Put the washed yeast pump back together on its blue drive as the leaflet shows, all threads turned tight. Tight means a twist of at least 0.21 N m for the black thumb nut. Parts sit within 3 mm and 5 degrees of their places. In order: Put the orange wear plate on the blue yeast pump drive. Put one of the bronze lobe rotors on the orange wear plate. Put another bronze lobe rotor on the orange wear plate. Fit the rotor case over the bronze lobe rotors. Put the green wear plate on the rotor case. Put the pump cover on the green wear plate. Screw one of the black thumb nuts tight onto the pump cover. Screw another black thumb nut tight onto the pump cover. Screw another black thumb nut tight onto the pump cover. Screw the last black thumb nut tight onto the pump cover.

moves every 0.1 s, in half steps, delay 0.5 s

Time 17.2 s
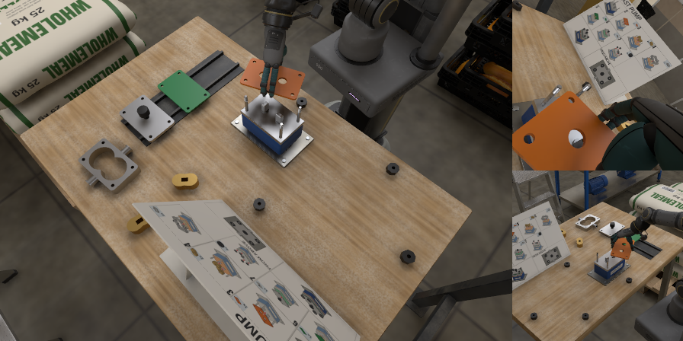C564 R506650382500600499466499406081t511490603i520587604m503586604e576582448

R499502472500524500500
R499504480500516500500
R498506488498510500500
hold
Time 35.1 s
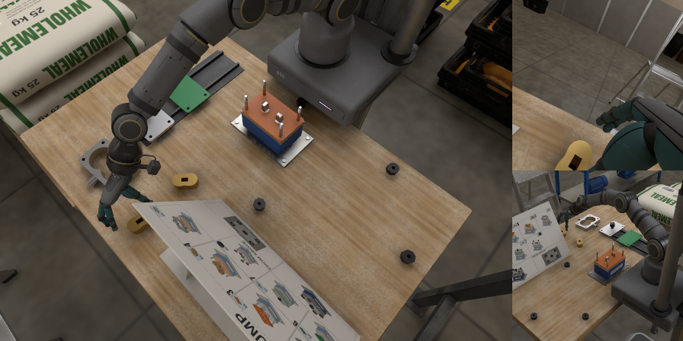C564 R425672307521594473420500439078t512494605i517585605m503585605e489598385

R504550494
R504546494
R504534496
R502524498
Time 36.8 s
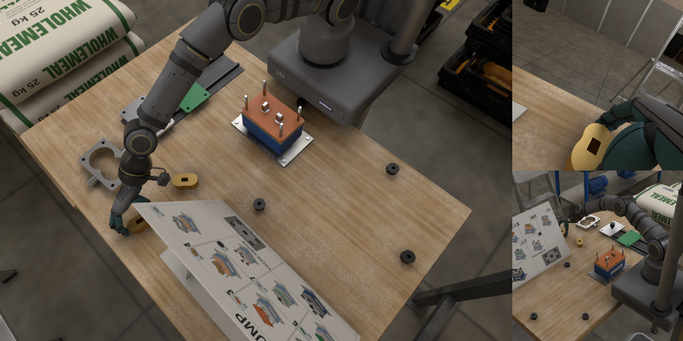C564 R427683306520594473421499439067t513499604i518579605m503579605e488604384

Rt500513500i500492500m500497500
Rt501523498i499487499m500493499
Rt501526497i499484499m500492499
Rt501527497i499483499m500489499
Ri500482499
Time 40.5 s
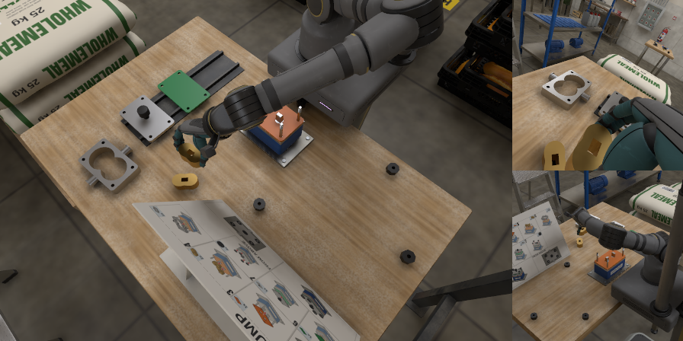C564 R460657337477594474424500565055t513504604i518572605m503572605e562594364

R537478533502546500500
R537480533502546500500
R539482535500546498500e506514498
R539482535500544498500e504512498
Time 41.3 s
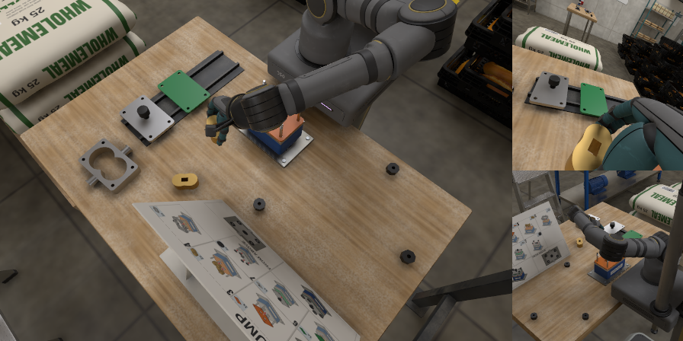C564 R474650349467594491473500596055t513504604i518572605m503572605e569600364

R539492535502546498500
R539494535502546498500
R542496538502546498500
R544498538500546500500
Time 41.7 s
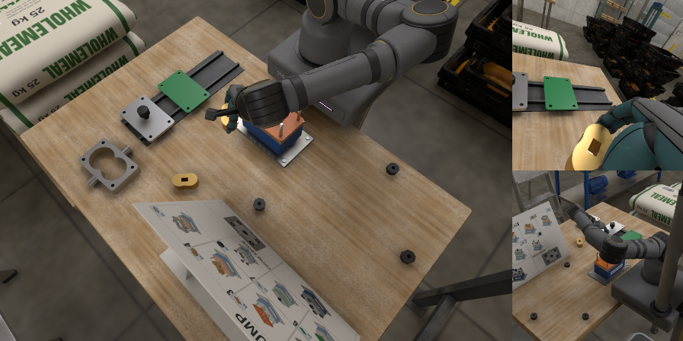C564 R482647355466594500501500600055t513504604i518572605m503572605e570602364

R544502538500546500500
R537504537500544500500t501527496
R529508531502540498500
R523512523502534498500
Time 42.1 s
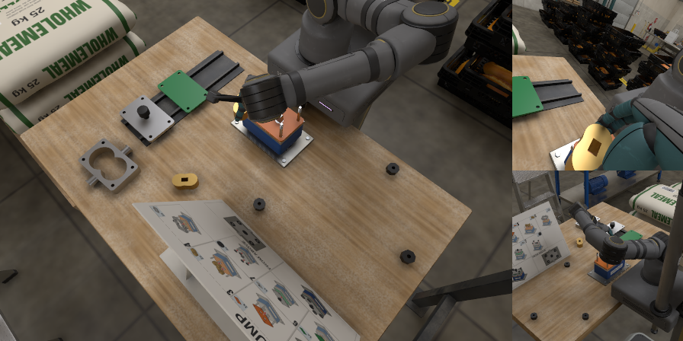C564 R489646362467594510529500596055t513504604i518572605m503572605e570602364

R517518515500526498500
R512522512500516500500
R506524508500508500500
R502520504
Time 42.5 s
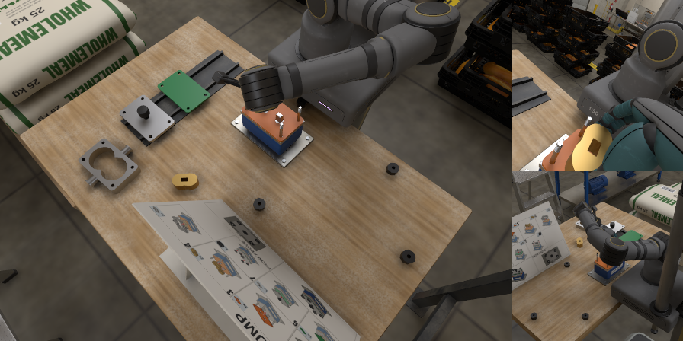C564 R497647369471594519555500583055t513504604i518572605m503572605e571603365

R498512502
hold
hold
hold
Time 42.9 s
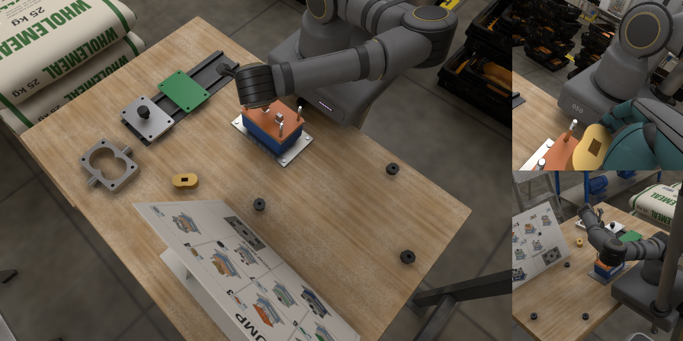C564 R501650372475594524569500572055t512504604i518572605m503572605e571604364

hold
hold
hold
R496498500
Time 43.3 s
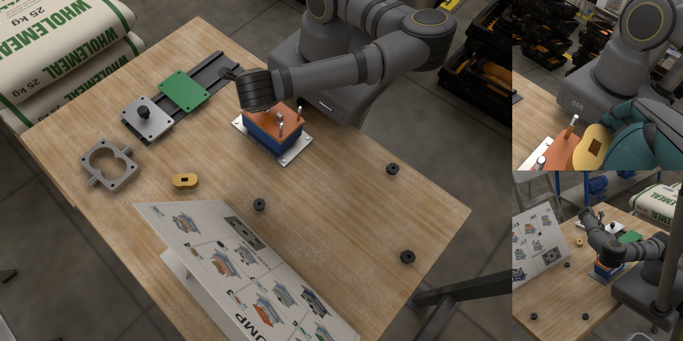C564 R501653373476594524570500571055t512504604i518572605m503572605e571606364

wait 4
R498500504500502498500
R498504506500504494500
R498508506
R498510502
R498510502500502500500
R498510500
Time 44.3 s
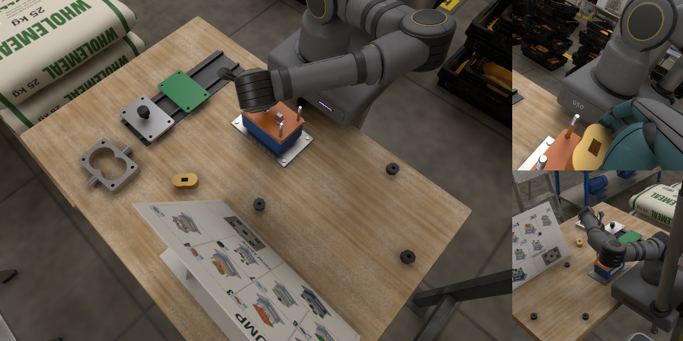C564 R501653373476594524570500571055t512504604i518572605m503572605e570606363

R498512500
R498512500
R498512502
R498510502
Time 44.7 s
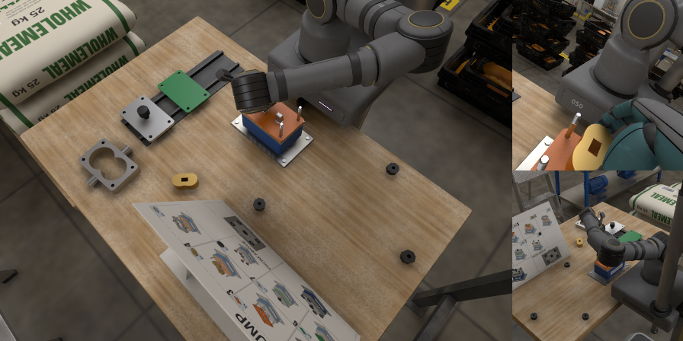C564 R501655374479594525571498570055t512504604i518572605m503572605e569606363

R500512502
R500512500
R500512500
R500510502
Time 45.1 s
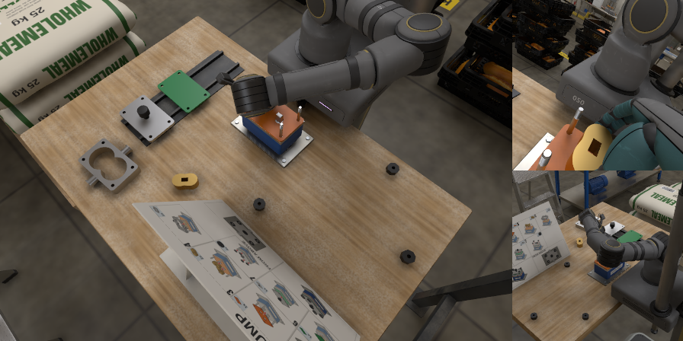C564 R501658373479594525572498570055t512504604i518572605m503572605e569607362

R500510502
R500510502
R498512500
hold
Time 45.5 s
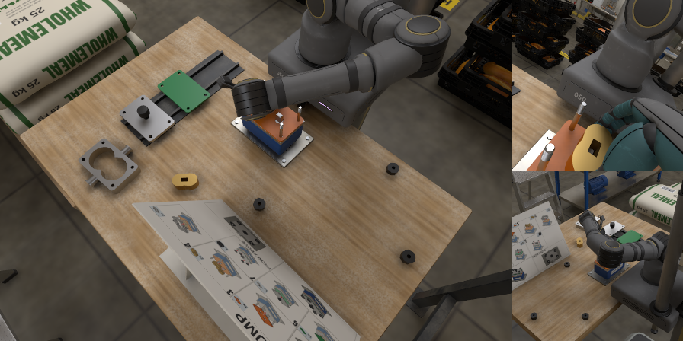C564 R501660374478594525572498570055t512504604i518572605m503572605e569608362

hold
hold
Rt501515499i499491499m501495499
Rt500501500i500499500m500499500
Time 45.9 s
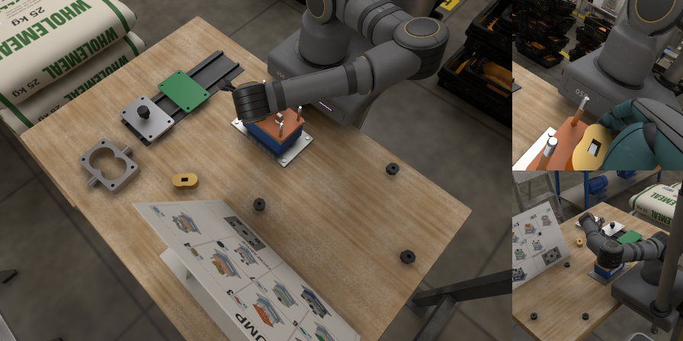C564 R501662374478594525572498570055t512504604i518572605m503572605e569609362

R498498502t500499500i500501500m500501500
R498496502t500499500i500501500m500501500
R498488502t500499500i500502500m500502500
R498476500t500498500i500503500m500503500
R498452500t500494500i500508500m500508500e502486504
R498432500t500493500i500508500m500508500
R498428502t500496500
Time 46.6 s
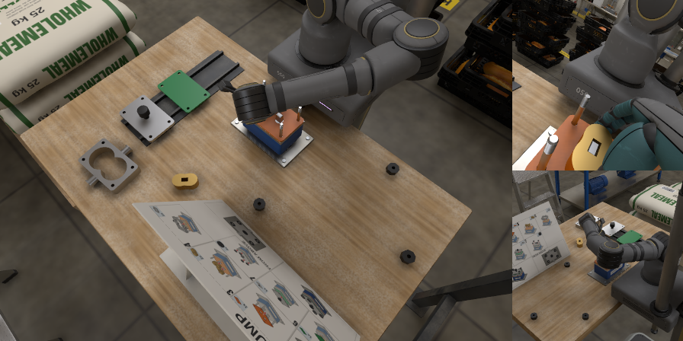C564 R501663374478594525572498570059t513502604i518573605m503573605e569609362

R498440502m500503500
R498462502
hold
hold
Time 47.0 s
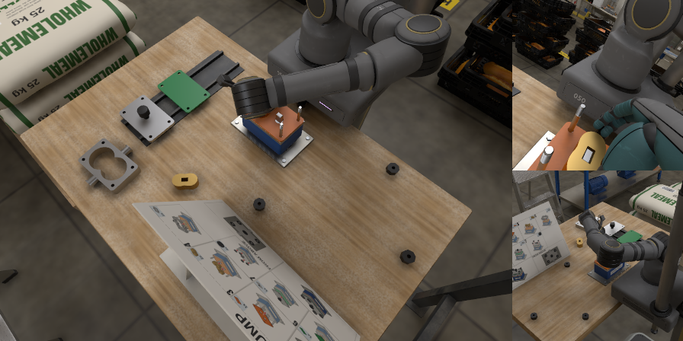C564 R501657374479594525572498570068t513498604i518579605m503579605e569607362

hold
B499499500
B494493500
B484482499
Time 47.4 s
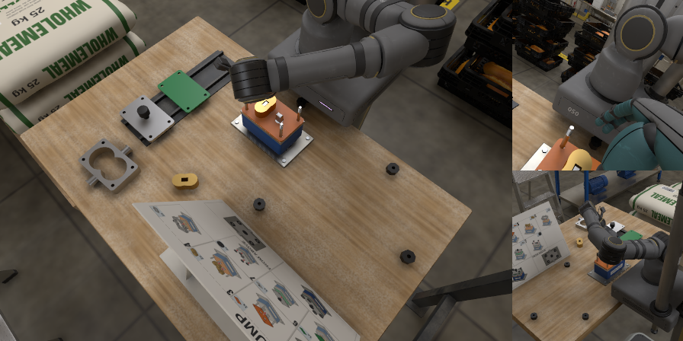C564 R501647374478594525572498570075t512495604i518583605m503583605e569603363

B474471499
B467464498
B465462498
B469466498
B477475499
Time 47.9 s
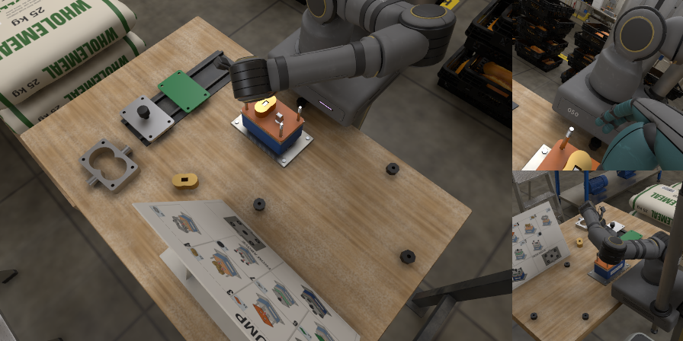C564 R501647374478594525572498570075t512495604i518583605m503583605e569603365

B488487500
hold
hold
hold
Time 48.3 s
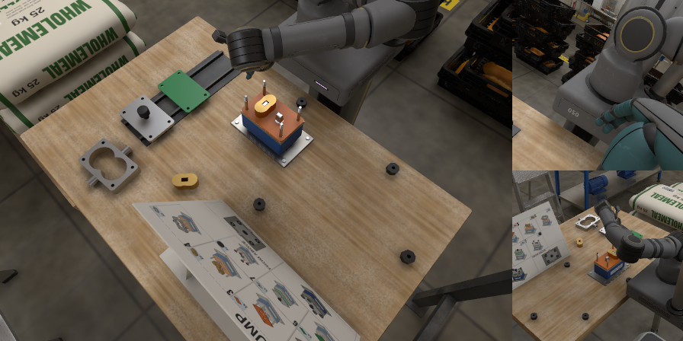C564 R500647394479594525572498569075t512495604i518583605m503583605e567603383

hold
hold
hold
R496498492502492500500t500503500i500498500m500498500
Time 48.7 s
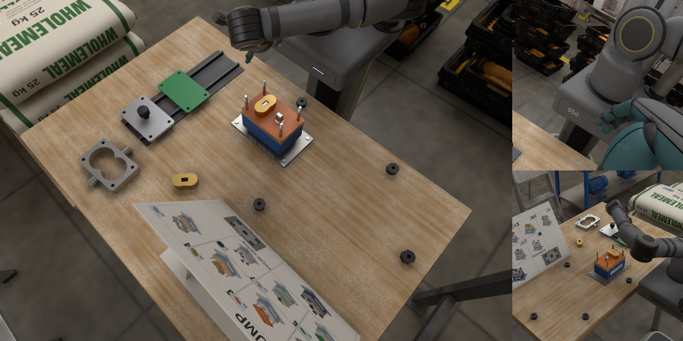C564 R499647403479594525572498569075t512495604i518583605m503583605e567603392

R493494482502482498500t500509500i500492500m500493500
R489490470504472498500t500513500i500488500m500488500
R487488462506464496500t500504500i500499500m500499500
R482488457508458498500t500512500i500494500m500496500
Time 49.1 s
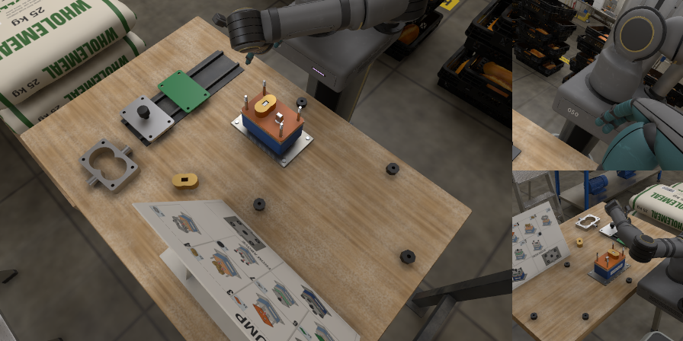C564 R499647403479594525572498569075t512495604i518583605m503583605e567603392

R482486455508456496500t500503500m500496500
R482486455506456496500t500507500i500496500m500497500
R484486455506456496500t501515498i500491499m500493499
R484486455506454498500t500499500i500499500m500498500
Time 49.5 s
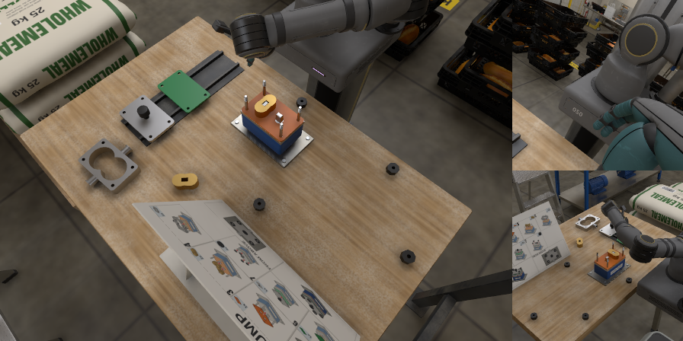C564 R498646399477594524563496577057t513505604i518574605m503575605e567603392

R484486455508454498500i500501500
R482486455508454498500
R482486455506456496500
R482484455506456496500
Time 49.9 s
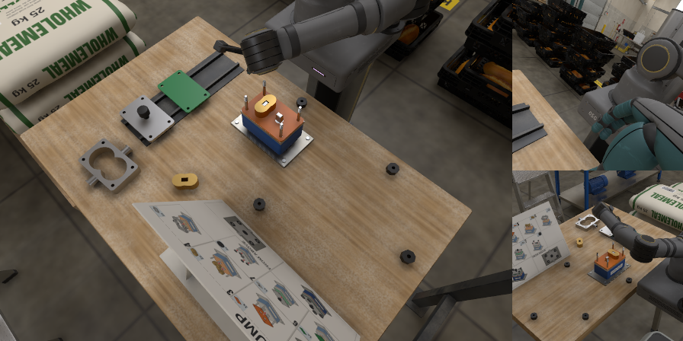C564 R495644391473594522540491591048t513511604i518570605m503572605e568602393

R482486455506456496500
R482486453506454498500
R482486453508454498500
R480486455508454498500
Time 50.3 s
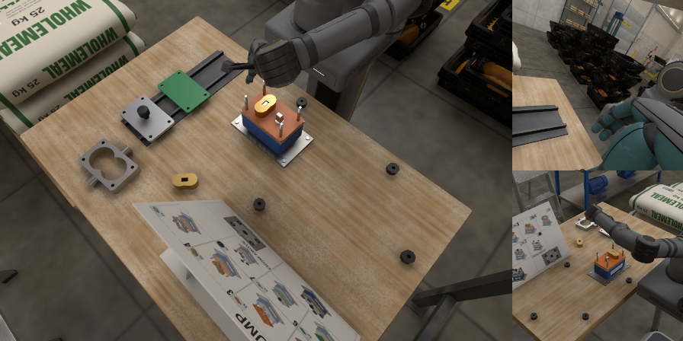C564 R492641382469593518512485598047t513510604i518570605m503570605e569602394

R478486455508456496500
R476488455506456496500
R476490457506454496500
R477494463506454498500e510496508
